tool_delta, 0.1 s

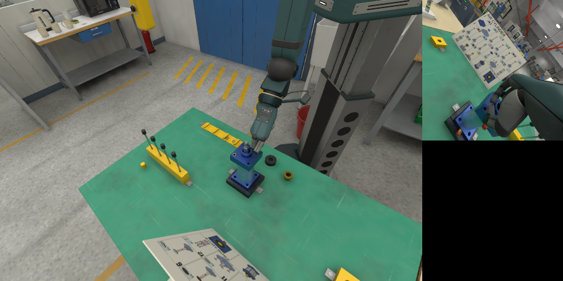R 92 471 396, -12 99 -1, -50 -7 -86, 2, tips 18 34 106, 19 57 109, 7 45 64. Base. Camera 645, -8 72 69, 99 11 0

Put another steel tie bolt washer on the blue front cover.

R502500512500500500499t500503498i500497498m500500500 B500500500
